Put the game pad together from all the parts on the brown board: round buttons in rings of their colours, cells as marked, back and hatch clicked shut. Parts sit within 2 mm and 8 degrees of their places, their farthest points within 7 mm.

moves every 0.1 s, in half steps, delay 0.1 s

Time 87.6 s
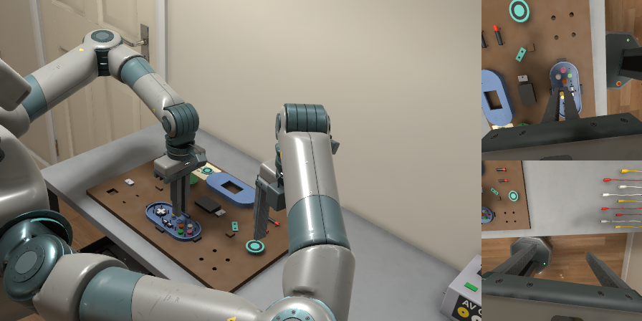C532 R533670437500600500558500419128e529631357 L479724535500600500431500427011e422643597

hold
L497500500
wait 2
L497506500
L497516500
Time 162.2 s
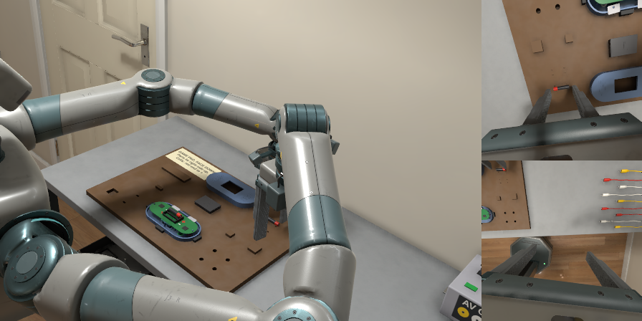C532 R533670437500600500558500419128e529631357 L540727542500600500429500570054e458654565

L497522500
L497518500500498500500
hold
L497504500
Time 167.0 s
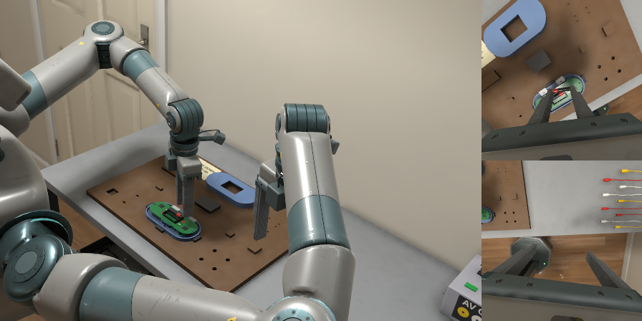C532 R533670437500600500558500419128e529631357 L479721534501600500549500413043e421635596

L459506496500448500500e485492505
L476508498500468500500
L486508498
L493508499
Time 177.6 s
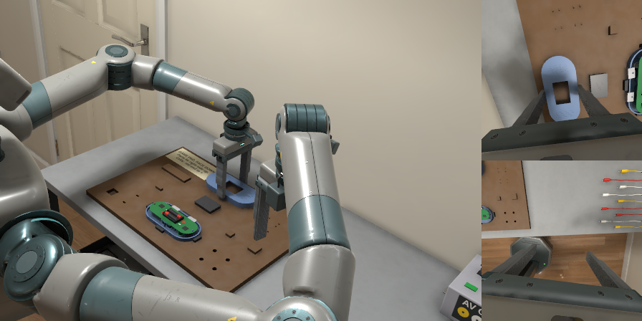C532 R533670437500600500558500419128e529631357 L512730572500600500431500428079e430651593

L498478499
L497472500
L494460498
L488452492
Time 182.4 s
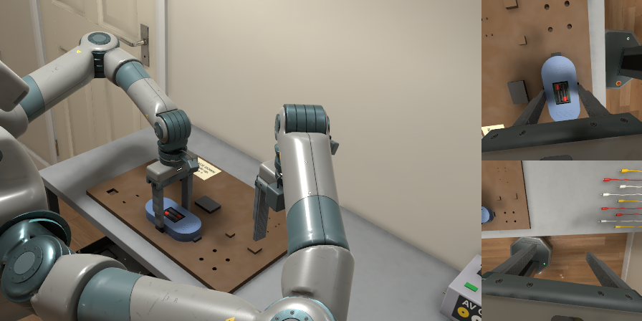C532 R533670437500600500558500419128e530631357 L474729535500600500432500427079e419645599

L497500500
hold
hold
hold
L497500500500500500510
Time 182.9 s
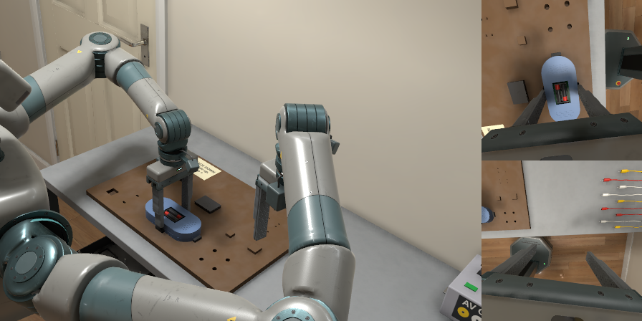C532 R533670437500600500558500419128e529631357 L474729535500600500432500427079e419645599

L497500500500500500509
hold
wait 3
L497492500
L499484502e498484499
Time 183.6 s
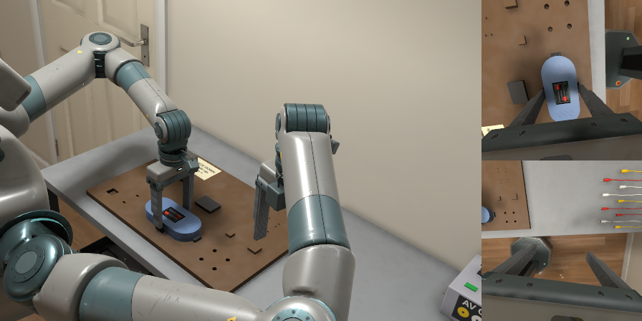C532 R533670437500600500558500419128e529631357 L474729535500600500432500427088e419645599

L499476502
L499472502
L502472504
L509474511
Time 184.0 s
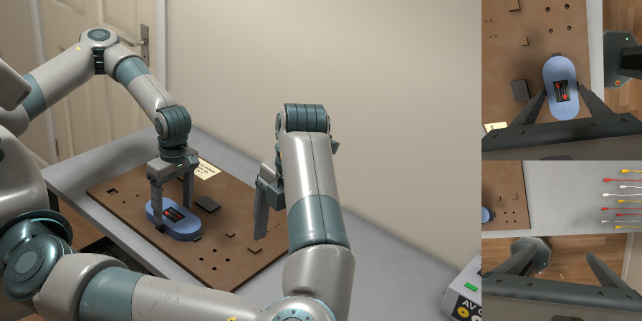C532 R533670437500600500558500419128e529631357 L474725536500600500432500427088e419642599

L528480529500498500500
L551486548
L577492570500496500500
L593498585501496498500
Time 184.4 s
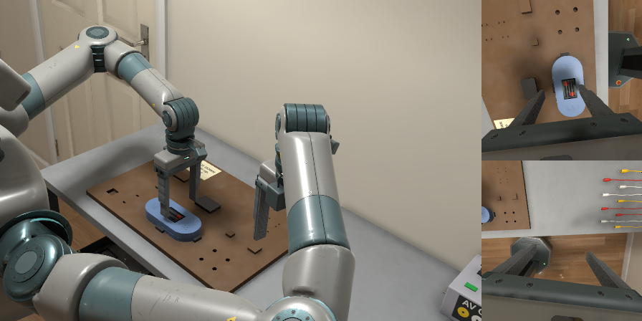C532 R533670437500600500558500419128e529631357 L481722542500600500432499426088e419642599

L594504587501496498500
L583510578501496498500e526514488
L559514558
L537518537501498498500
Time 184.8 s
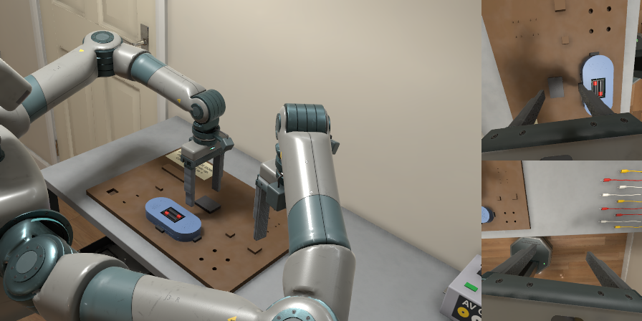C532 R533670437500600500558500419128e529631357 L494723553499600499434499425088e421644598

L519518518
L506516508
hold
L499506502
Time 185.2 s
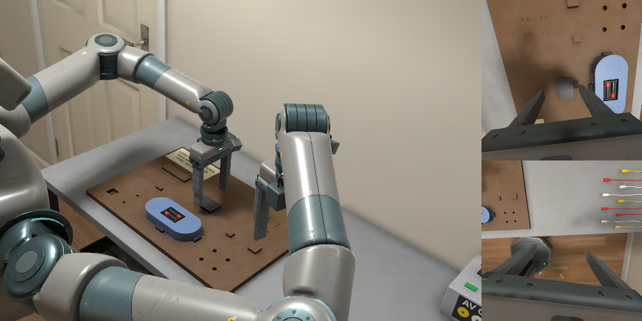C532 R533670437500600500558500419128e529631357 L498726557500600500434500425088e423646597

hold
hold
hold
L494496498
L494494495500502500500
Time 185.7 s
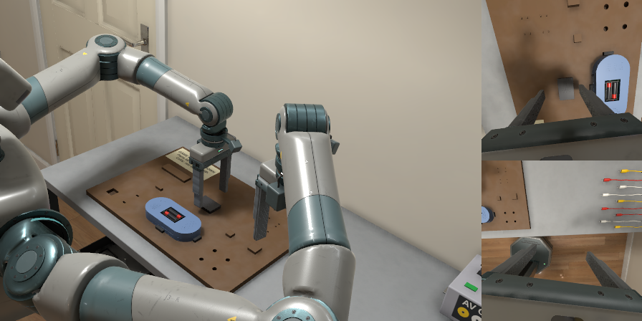C532 R533670437500600500558500419128e529631357 L498727557500600500434500425088e423646597

L491492492500506500500
L489494491500508500500
L488496490
L489498491500506500500
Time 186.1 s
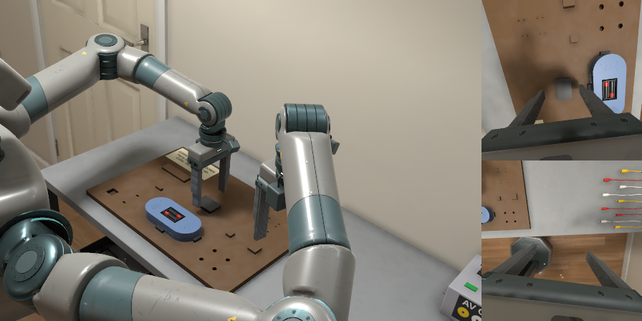C532 R533670437500600500558500419128e529631357 L497726555500600500432500427088e423645597

L494500495
L496502499
L496504499
hold
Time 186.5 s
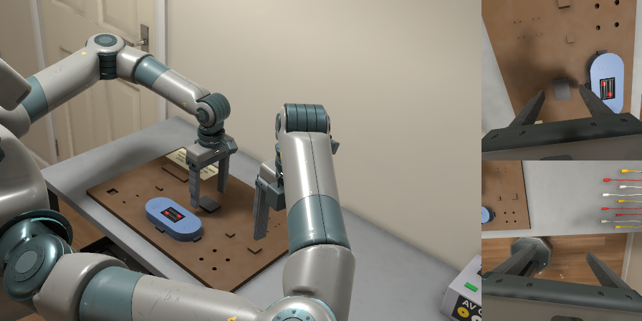C532 R533670437500600500558500419128e529631357 L496726555500600500431500428088e423645597

hold
hold
L497506500500500500464
L497514497
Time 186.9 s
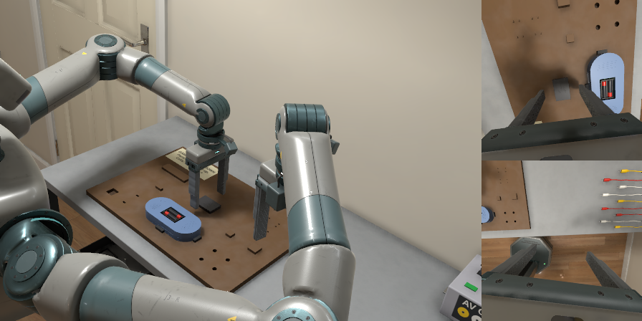C532 R533670437500600500558500419128e529631357 L496727555500600500431500428082e423646597

L497522497
L498524499
L497520500
hold
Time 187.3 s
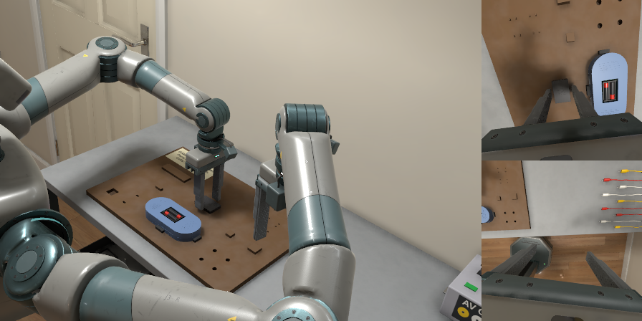C532 R533670437500600500558500419128e529631357 L496730554500600500431500428052e424647597

L497506500
hold
hold
hold
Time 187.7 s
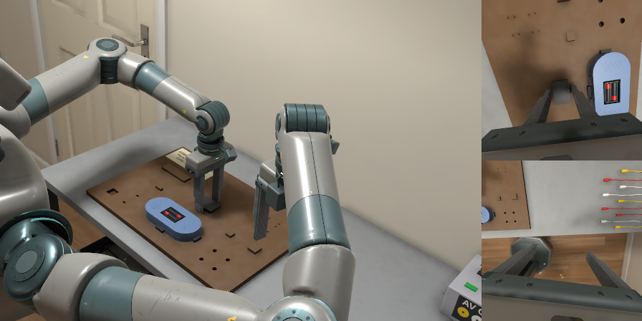C532 R533670437500600500558500419128e529631357 L496731554500600500431500428052e424648597

L497498500500500500460
L497498500500500500460
L497498500500500500460
L497498500498500499490
L497498500500500497490
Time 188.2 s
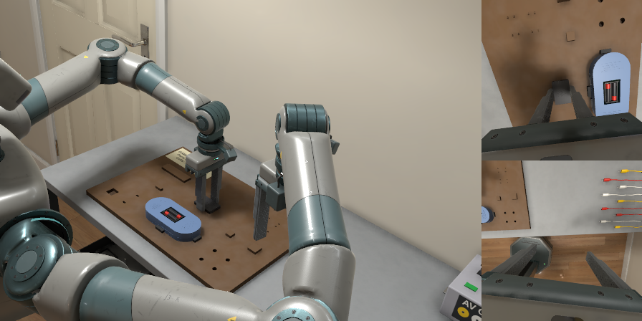C532 R533670437500600500558500419128e529631357 L496731554499600500431500428041e424648597

L497498500501500498490
L497498500500500500500
hold
hold
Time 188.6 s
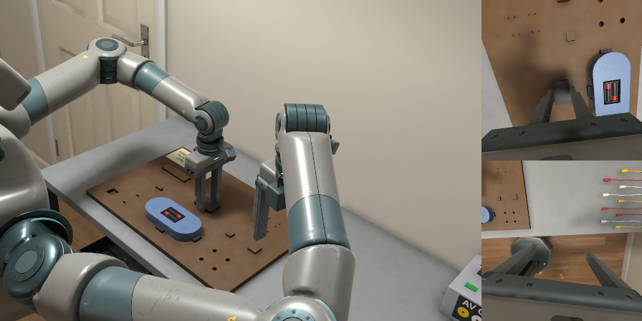C532 R533670437500600500558500419128e529631357 L496731554500600500431500428041e423649597

hold
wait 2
L499492502
L497482500
L494462498
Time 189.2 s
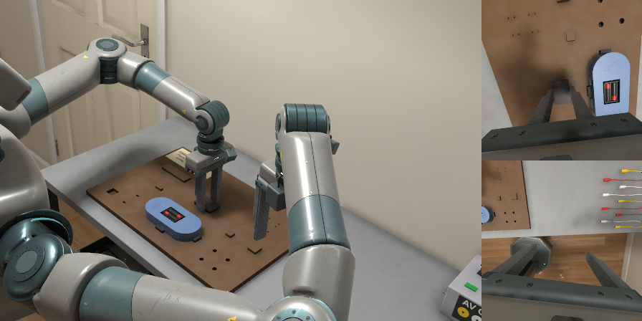C532 R533670437500600500558500419128e529631357 L496731554500600500431500428041e423648597

L487444491
L470444474
L448452456e483466504
L425470437500498500500e483472504
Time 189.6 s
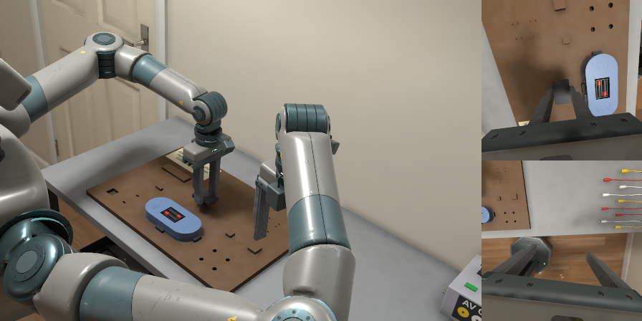C532 R533670437500600500558500419128e529631357 L492723551500600500431500428041e421643598

L410482424e482476506
L407492424
L416496432
L439500451
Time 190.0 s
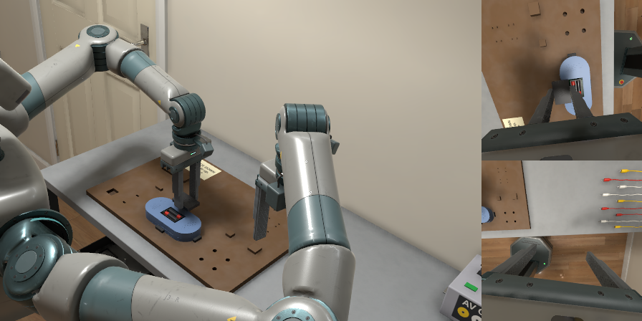C532 R533670437500600500558500419128e529631357 L480721541501600501431501427041e419640598

L461500469
L479504485
L488504492
L494504498
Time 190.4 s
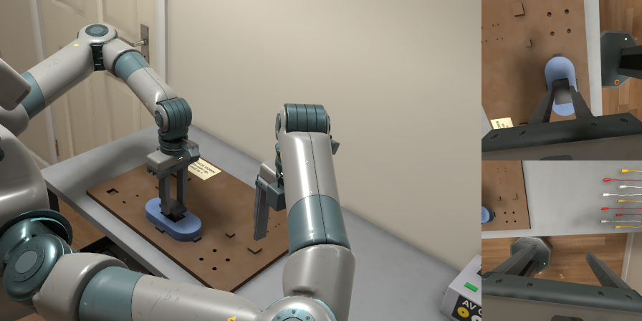C532 R533670437500600500558500419128e529631357 L474721536500600500431500427041e419640599

L497504500
hold
hold
hold
